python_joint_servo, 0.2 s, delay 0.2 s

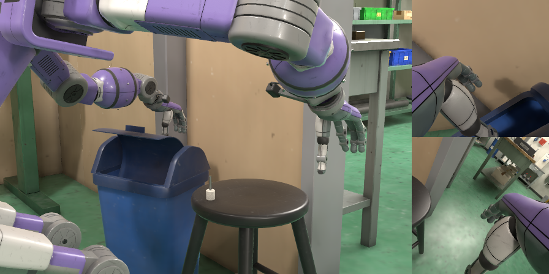R joints 120 74 -98 110 -134 32 -134, 595 -290 614, 16 4 -99, 95 25 17, 96, tips 15 -12 123, 21 106 124, 4 107 125, -13 107 122. L joints 80 32 -10 49 24 -41 10, 720 471 511, 17 6 -98, -92 -35 -18, 75, tips 15 -2 124, 21 -92 125, 4 -92 125, -12 -92 122. Torso joints 151. Camera -204 -940 878, 58 78 -22, 80 -60 -1
right.servo_j([2.092, 1.287, -1.718, 1.921, -2.338, 0.567, -2.344])
right.gripper.move(0.096)
right.move_thumb(0.015, -0.012, 0.123)
right.move_index(0.021, 0.106, 0.124)
right.move_middle(0.004, 0.107, 0.125)
right.move_ring(-0.013, 0.107, 0.122)
left.servo_j([1.403, 0.563, -0.176, 0.860, 0.421, -0.721, 0.180])
left.gripper.move(0.075)
left.move_thumb(0.015, -0.002, 0.124)
left.move_index(0.021, -0.092, 0.125)
left.move_middle(0.004, -0.092, 0.125)
left.move_ring(-0.012, -0.092, 0.122)
torso.move(0.151)

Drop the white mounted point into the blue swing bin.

right.move_middle(0.003, 0.107, 0.125)
left.servo_j([1.395, 0.586, -0.168, 0.990, 0.404, -0.840, 0.221])
left.gripper.move(0.062)
left.move_thumb(0.015, -0.008, 0.124)
left.move_index(0.021, -0.087, 0.125)
left.move_middle(0.004, -0.090, 0.125)
left.move_ring(-0.012, -0.088, 0.122)
